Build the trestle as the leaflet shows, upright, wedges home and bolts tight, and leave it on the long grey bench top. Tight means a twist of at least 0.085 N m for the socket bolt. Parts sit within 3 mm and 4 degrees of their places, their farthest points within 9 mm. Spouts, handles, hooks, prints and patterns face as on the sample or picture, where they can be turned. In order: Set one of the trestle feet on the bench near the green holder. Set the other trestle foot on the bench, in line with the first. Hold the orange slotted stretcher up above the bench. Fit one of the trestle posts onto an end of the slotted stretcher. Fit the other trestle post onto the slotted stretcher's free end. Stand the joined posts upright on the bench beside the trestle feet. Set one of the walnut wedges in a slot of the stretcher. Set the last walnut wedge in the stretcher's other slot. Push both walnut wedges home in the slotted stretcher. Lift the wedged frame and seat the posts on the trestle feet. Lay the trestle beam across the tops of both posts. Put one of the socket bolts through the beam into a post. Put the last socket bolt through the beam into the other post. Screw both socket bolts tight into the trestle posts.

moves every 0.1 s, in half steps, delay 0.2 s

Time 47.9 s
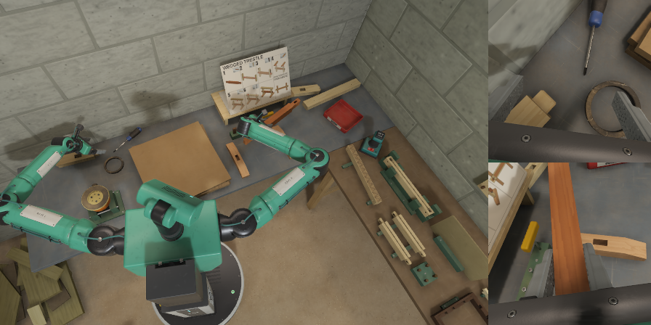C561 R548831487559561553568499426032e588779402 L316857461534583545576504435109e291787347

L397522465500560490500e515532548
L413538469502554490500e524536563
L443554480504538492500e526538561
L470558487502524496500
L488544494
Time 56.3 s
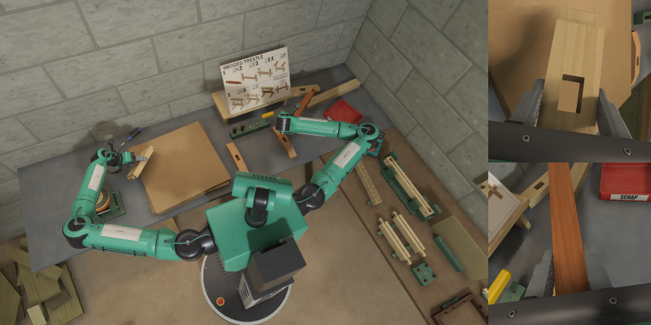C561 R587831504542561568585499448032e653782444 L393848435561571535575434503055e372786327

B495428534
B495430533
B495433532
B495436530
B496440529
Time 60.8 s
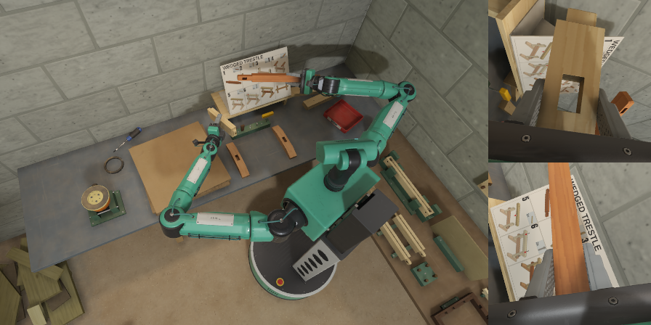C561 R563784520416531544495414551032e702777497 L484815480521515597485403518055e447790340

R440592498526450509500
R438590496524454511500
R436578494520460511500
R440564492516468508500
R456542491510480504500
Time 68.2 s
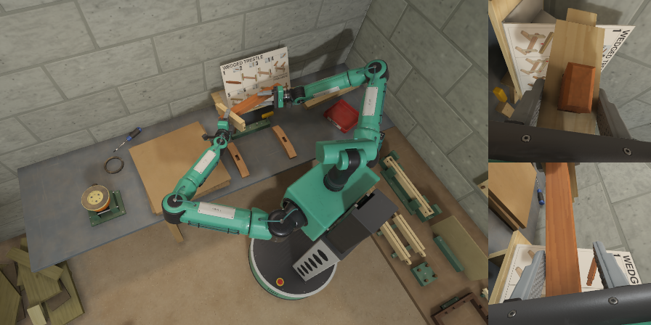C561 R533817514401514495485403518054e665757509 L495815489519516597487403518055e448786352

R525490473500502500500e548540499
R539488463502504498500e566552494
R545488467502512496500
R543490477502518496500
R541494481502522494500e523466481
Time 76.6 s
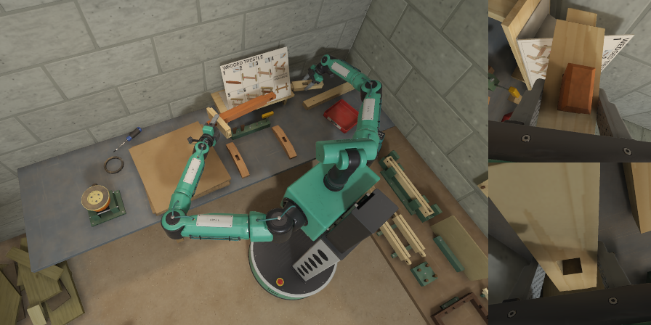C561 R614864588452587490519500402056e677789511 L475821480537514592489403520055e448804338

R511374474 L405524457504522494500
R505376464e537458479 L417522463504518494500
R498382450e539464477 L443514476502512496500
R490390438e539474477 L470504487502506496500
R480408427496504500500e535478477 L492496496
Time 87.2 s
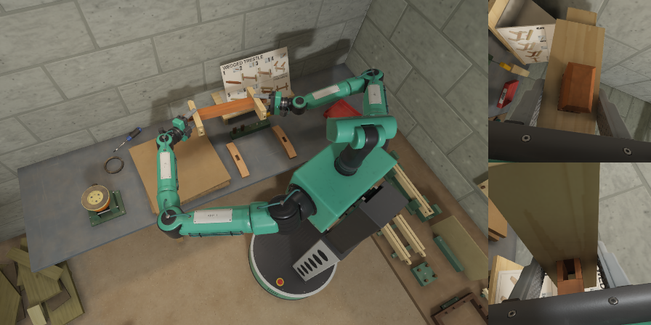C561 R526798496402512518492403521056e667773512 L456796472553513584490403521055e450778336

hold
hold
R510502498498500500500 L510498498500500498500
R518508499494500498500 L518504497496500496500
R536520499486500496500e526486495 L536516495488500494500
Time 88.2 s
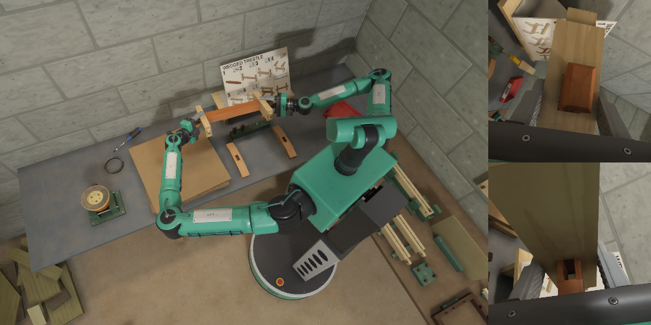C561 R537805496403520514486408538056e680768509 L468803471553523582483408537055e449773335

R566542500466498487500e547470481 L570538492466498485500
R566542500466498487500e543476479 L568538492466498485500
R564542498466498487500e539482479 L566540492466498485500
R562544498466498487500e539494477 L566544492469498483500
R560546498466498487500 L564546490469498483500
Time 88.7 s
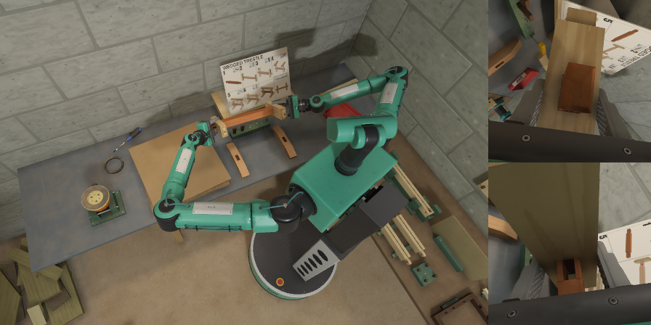C561 R555817496406534503475427563056e693760503 L486814470554541573472427562055e447763343

R560548498468498487500 L562546490466498485500
R558550498468498487500e533518475 L562548492466498485500
R556552498468498485500e527524477 L560550492468498485500
R554554498466498485500e521518483 L556554492468498485500
R552556498466498485500e510518488 L554554490466498485500
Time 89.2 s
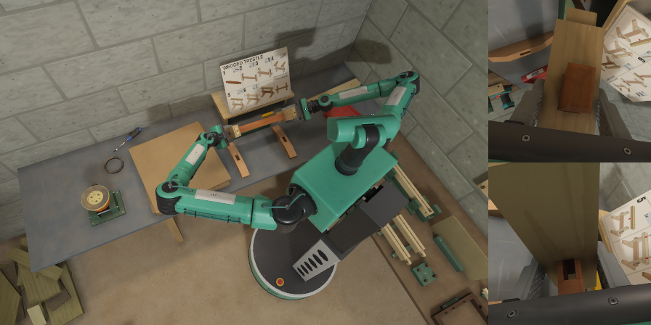C561 R571830496411545489466453581056e704764496 L503828469559553560462453579055e449757357

R546558497468498487500e502520494 L550556490466496485500
R544560497468498485500 L546560489468496485500
R536564497470498485500 L538566491470498485500
R528566497472498487500e480532509 L530568493472498487500
R518560497480498491500e482540505 L520560493478498491500
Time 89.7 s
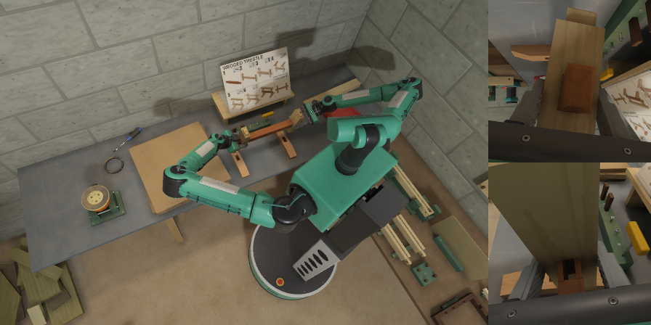C561 R583844496418550473460481590056e706767494 L515842467565560546455481587055e452759369

R510548498488498494500e484538504 L514548494486498494500
R504532496494500496500e488528502 L506532494
R502520496e492522500 L502520496
R500508496e494516500 L500508498
R500504498500500500500e496512500
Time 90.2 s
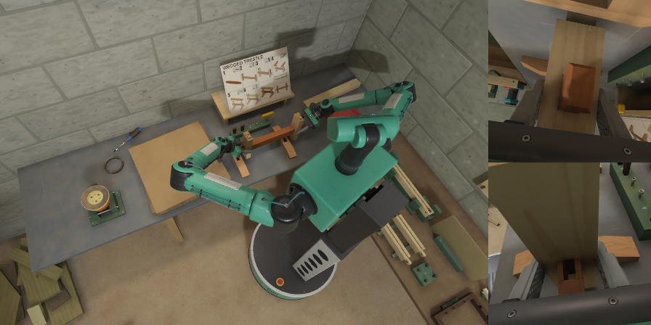C561 R588859496422551463457500590056e702775495 L520857467570562537453500588055e456767377

L500498498
L500498498
hold
hold
hold
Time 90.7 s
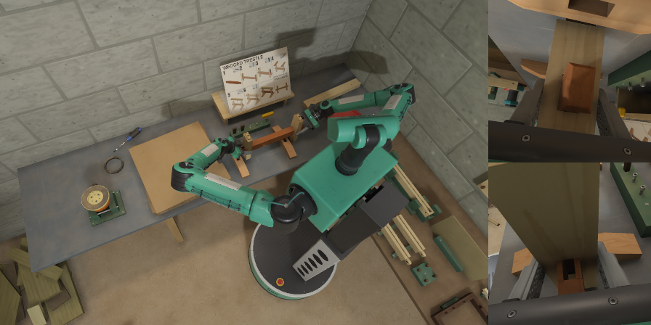C561 R588861496422551463458500591056e702777494 L520859467569562537453499588055e457769377

hold
hold
L498496498
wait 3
R502498498 L500494498
R502498498500500500526 L500494498500498500526
R504496498 L500494498
L500496496
hold
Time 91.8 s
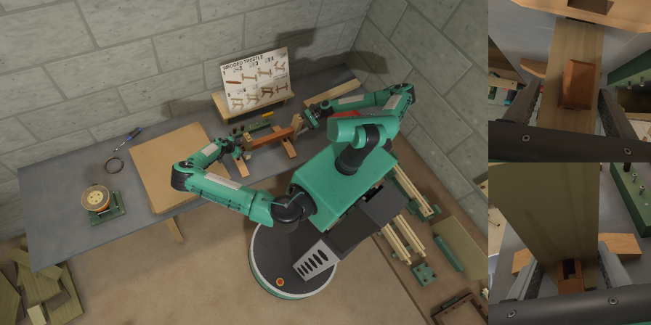C561 R588861496422551463458500591070e702777494 L520858467569562538453499588077e457768378

hold
R502496500 L496496496
R510492502 L488492492502500500500
R526482509 L475484483
R536470515500498500500 L461478475506504502500
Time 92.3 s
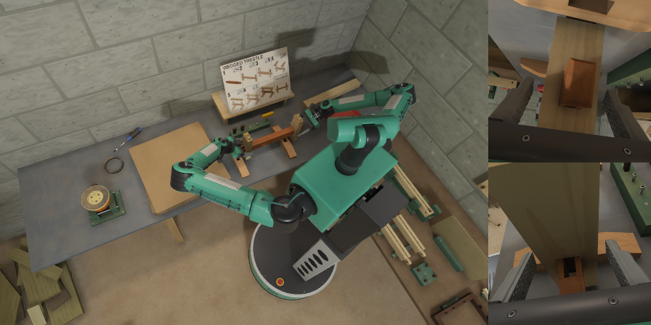C561 R589860497422551463458500591082e703776494 L519858466569562538452499588081e456767376

R535450525500492500500 L449476470516512506500
R525432533500482500500 L447476466528522513500
R503414536500472500500 L449482466539530519500
R481402533500464500500 L453488469547536523500
R461396531500458500500 L457492469549538526500
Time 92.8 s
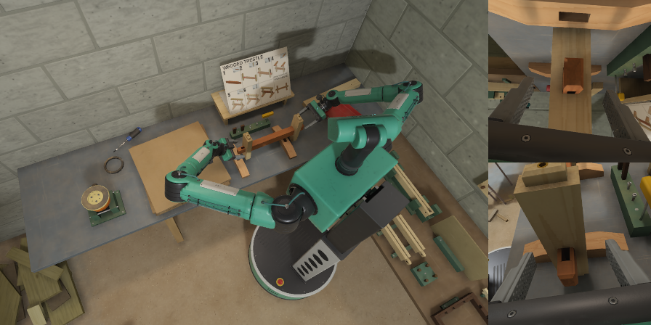C561 R596846504427551454447501585082e707769493 L507852459569561539467478592081e451766363

R451398529500458500500 L459494471551540526500
R445400524500458500500e418508552 L459496471551540528500
R441402518500460500500e408502553 L459496469551540528500
R434408510500468502500e411498547 L459494469551540528500
R430424498500478502500 L459496469551540528500
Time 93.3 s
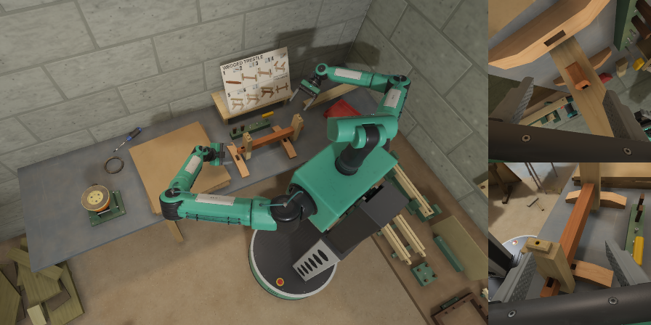C561 R585822512446551433422501563082e694771501 L497851452568560541505439579081e449771351

R439458474 L457496471551538530500
R451494452500496500500 L457498473551538530500
R474530437 L457498475551538530500
R490546438 L459498481551538532500
R499540454 L466496493551538532500e502510490
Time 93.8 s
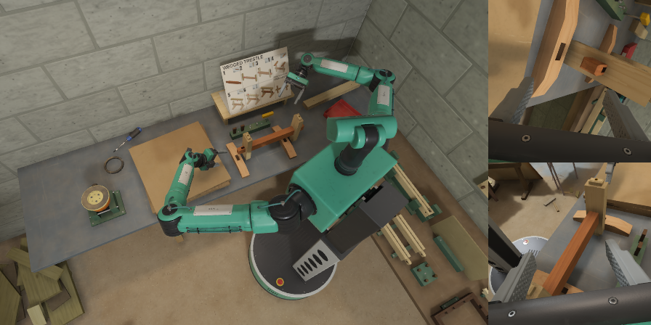C561 R569811507456551426414501551082e678771509 L485851445568559544547419536081e449777338

R501522474 L478494507549540532500e504512502
R500510490 L495494522549538534500e506520512
R500502496 L511496532549538534500e507526520
L525496537549538534500e505520528
L529496539551538536500
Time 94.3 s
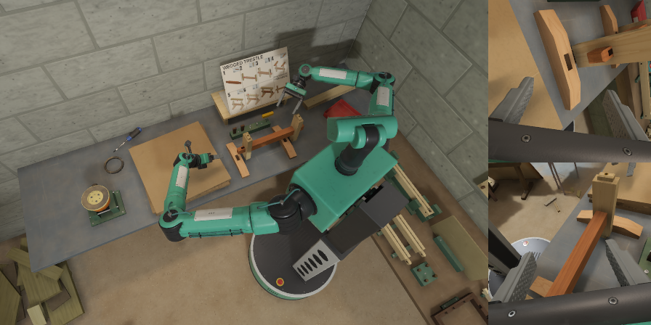C561 R568819499456550426414501551082e679774508 L480850447566559547574438474081e451782336

L533496539551536536500
L533496539547536533500
L531494541543532531500
L527494539539528527500
L519494529527520519500
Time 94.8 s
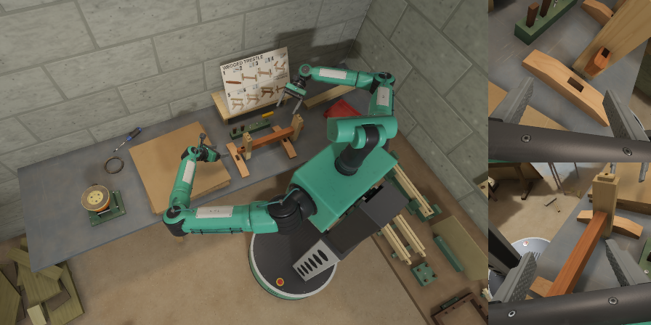C561 R568819499456550426414500551082e679774508 L488849458564559550570483431081e453787342

L512496516514510512500
L506496506506504506500
hold
hold
B501501501
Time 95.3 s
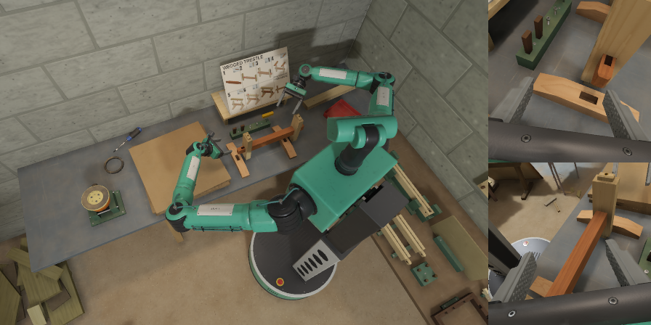C561 R568819499456550426414500551082e679774508 L491849463563559552564500423081e454789345

B505506506
B513515514
B523526524
B531535534
B536543541
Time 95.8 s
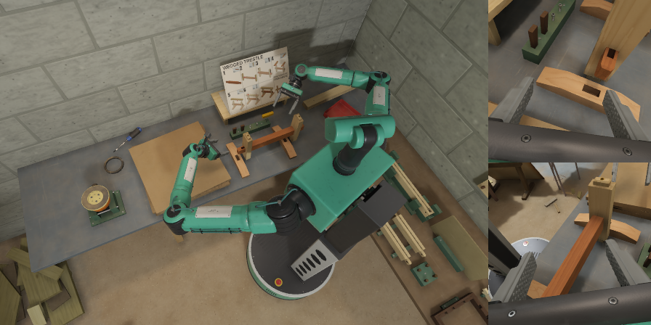C561 R557819497458550424412500548082e665774511 L480848458560559554567500426081e447790340

B539547544
B540548544
B538545543
L506496498 B533539539
B527531531
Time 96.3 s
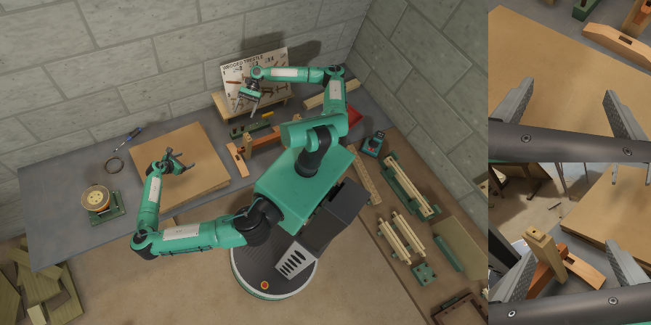C561 R509819488470550419406501535082e622774517 L438849439552558562577499436081e426789319

B519522522
B510512511
hold
hold
L504496502500500500500
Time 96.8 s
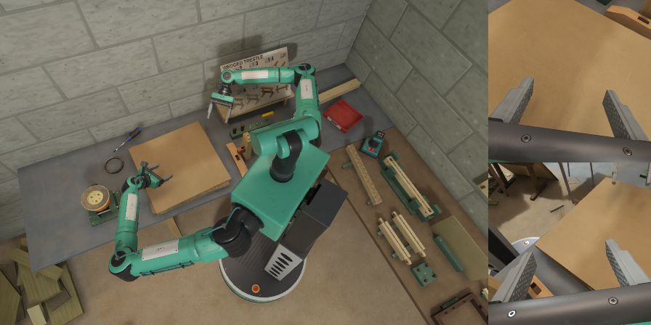C561 R482819479477551417404501527082e587774517 L416849424547558566582499443081e412789301

hold
hold
hold
hold
L504498498
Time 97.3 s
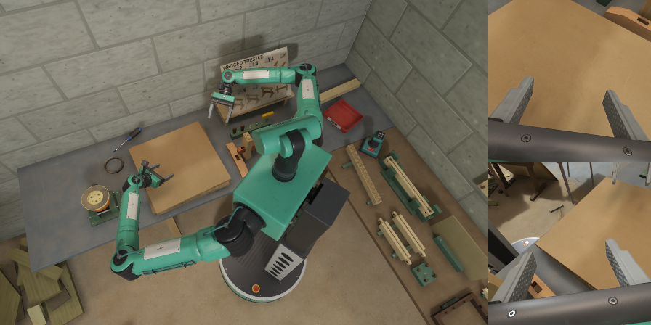C561 R482819480477550417404501527082e587774517 L417849425547558566582499442081e412789302

hold
hold
R506506502502502498500
R516516508506506494494
R537534523516518485500
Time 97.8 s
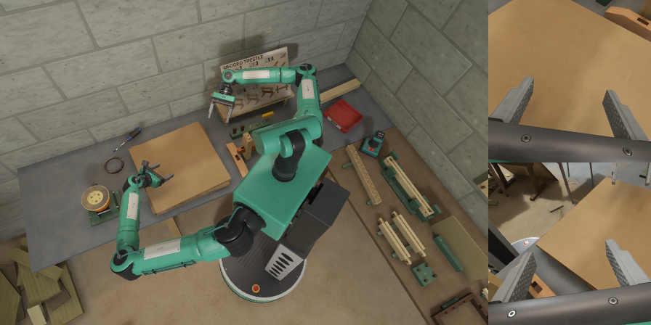C561 R483819480477551417404501528082e588774517 L417849425547558566582499442081e412790302

R555552538525530475479
R571566548533540469500
R578570556537546465479
R582568561537550467500
R582566561537554471493
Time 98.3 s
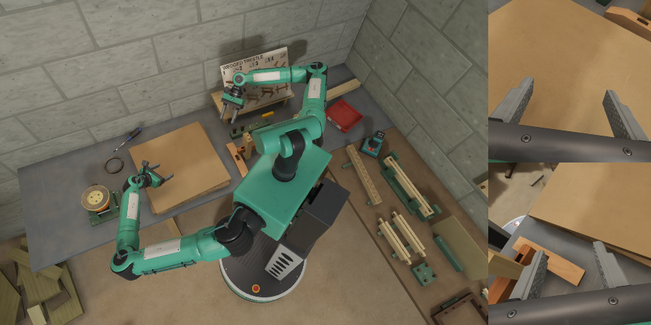C561 R498833491470574440417512555035e604768515 L417849425547558566582499442081e412790302

R574572556537554475500
R563576548535552479500
R543578533526542487500
R523572519518528493500
R510550508510514496500
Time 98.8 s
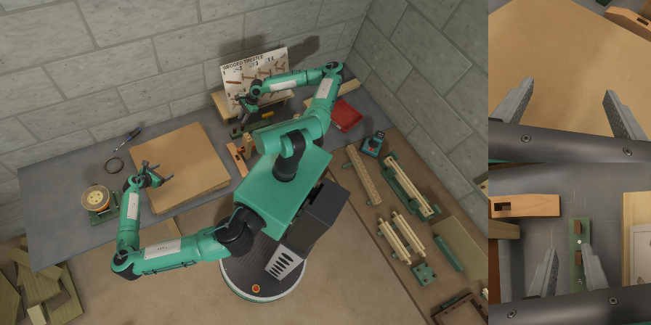C561 R515853504469593480452503588028e618764511 L417849425547558566582499442081e412790302

R504526502
R502508500
hold
hold
hold
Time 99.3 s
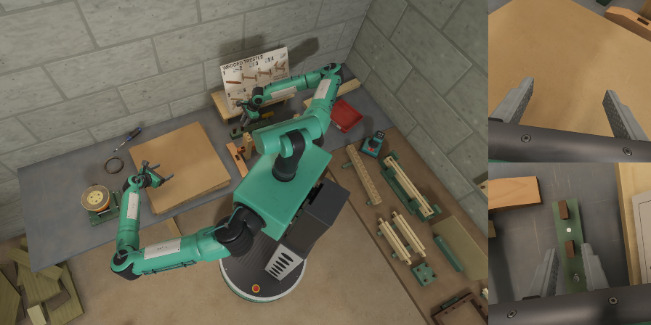C561 R517860506469594486458500591028e617766511 L417849425547558566582499442081e412790302

hold
hold
R498498496
hold
R498498498
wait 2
R502506498
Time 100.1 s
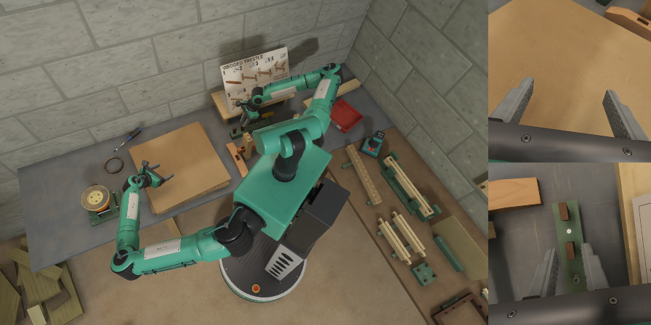C561 R516860506469594486458500591028e616766511 L417849425547558566582499442081e412790302

R504516498
R504526498500500498500e484508506
R504532498e480506507
R502524498e484506506
R502514498e492508502
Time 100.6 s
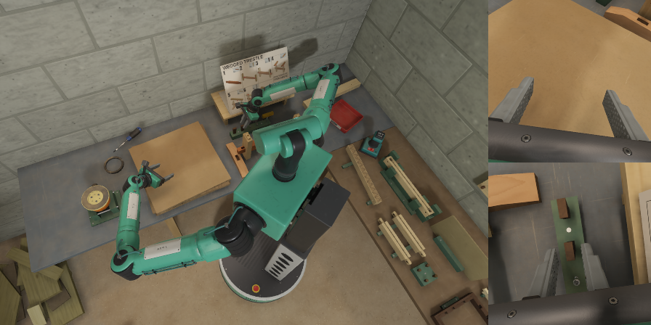C561 R517865506470594485458501591028e615767512 L417849425547558566582499442081e412790302

hold
hold
R500498498
R500498498500502500472
hold
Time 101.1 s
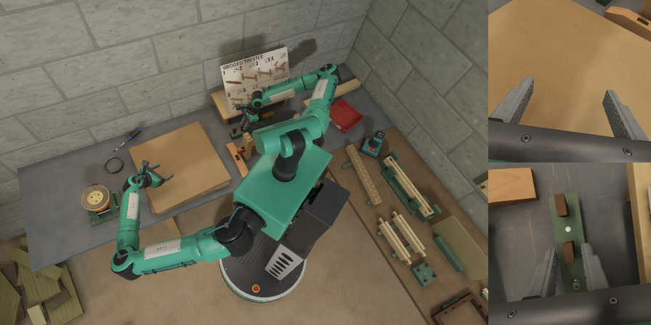C561 R517868506470594486458501591028e613768512 L417849425547558566582499442081e412789302

hold
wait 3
R500492498 L500490498
R500484498 L500480498
R502468498 L500464498
R500450496 L502452498502498502500
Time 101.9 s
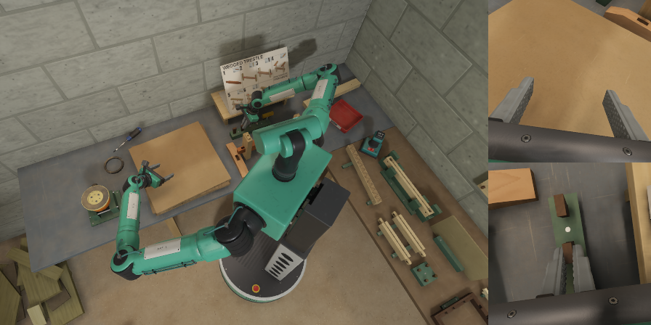C561 R517867506470594486459501591009e614767512 L417848425547558566582499442081e412789302

R496430496 L502456498
R488416492500498500500 L502472498
R472408485500498502500
R457410477498496504500
R441426468494486512500 L500498498
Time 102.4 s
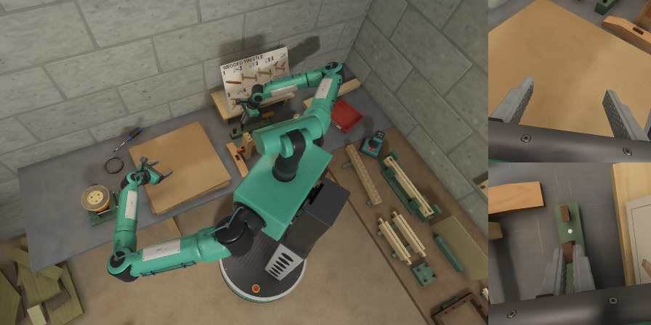C561 R516853505470594486458500591009e617764511 L417839425546558567582500443081e411785300

R431444464489476520500
R427462462483470527500
R425474460479464531500e451512517
R427484458475462531500e443522516
R427486458475462529500
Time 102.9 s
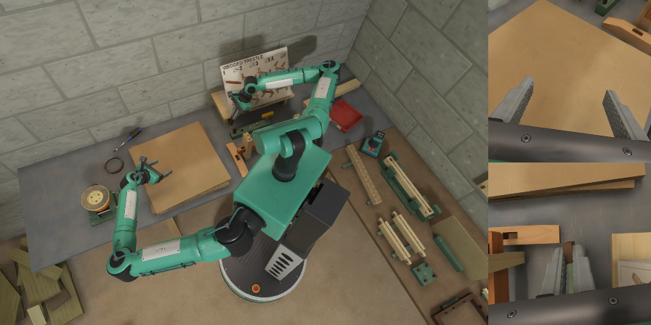C561 R498836496460587470442501581009e609765514 L417839425546558567582500443081e411785300

R435488460475466525500
R443484464479472521500
R463484475486480516500
R481488483492490508500
R494494492
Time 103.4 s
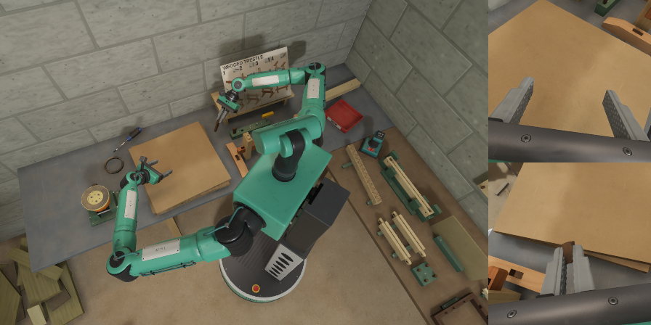C561 R480832487456567440420501560009e595773516 L417839425546558567582500443081e411785300

hold
hold
R500498498
hold
B500498497
B498493487
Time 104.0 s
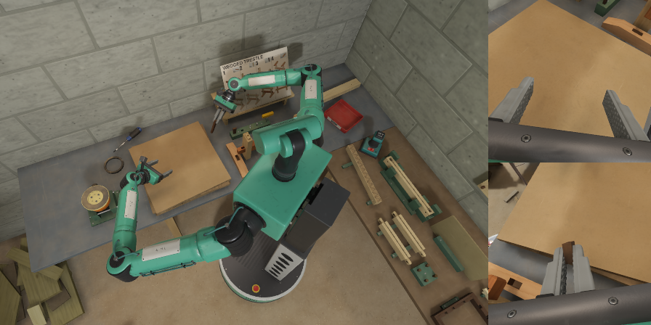C561 R479832485456565438419501558009e594774517 L417839425546558567582500443081e411785300

B496486472
B493479457
B491473445
B490468436
B489465429
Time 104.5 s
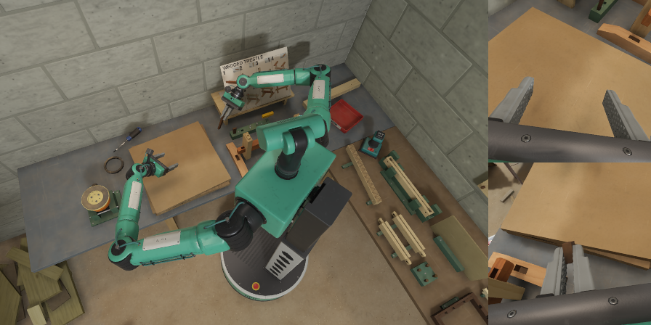C561 R492831493452565441423501564009e610774517 L426839438551558564578500437081e411785314

B488463426
B487463426
L502498496 B488465429
B489469435
B491473444
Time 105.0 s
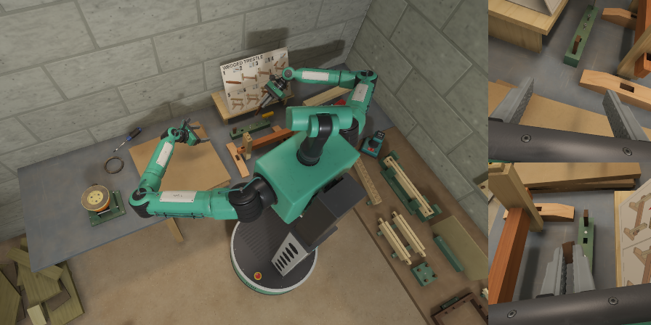C561 R551832517437565457444501583009e675774504 L472839482567558547557500418081e424785372

B493479457
B496486471
B498493486
hold
hold
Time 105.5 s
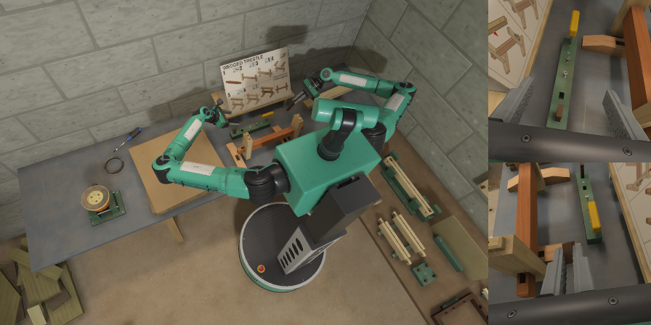C561 R587832523431564468459501591009e702774492 L504839501573558535543500410081e435785396

hold
hold
hold
hold
hold
